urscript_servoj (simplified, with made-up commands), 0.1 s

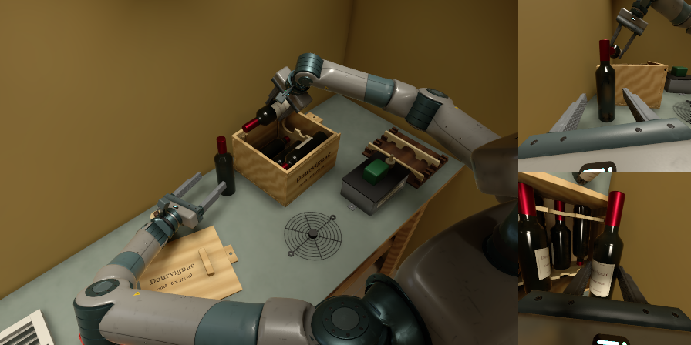R joints 79 16 -68 75 -129 81 -53, 844 -57 217, 53 9 -84, 81 26 53, 58. L joints 70 52 -106 77 -146 -41 46, 735 233 114, 52 -85 -6, -85 -52 11, 86. Torso joints 774. Base. Camera -34 425 989, 61 -29 -73, -45 -90 -2
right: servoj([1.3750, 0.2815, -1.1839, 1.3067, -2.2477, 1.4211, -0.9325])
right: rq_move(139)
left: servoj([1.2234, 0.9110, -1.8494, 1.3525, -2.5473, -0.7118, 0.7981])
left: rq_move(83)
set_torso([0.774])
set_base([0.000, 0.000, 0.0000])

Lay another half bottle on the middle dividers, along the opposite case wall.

right: servoj([1.3762, 0.2841, -1.1830, 1.3149, -2.2489, 1.4243, -0.9287])
right: rq_move(159)
left: servoj([1.1962, 0.8100, -1.9357, 1.1236, -2.5675, -0.9297, 0.7443])
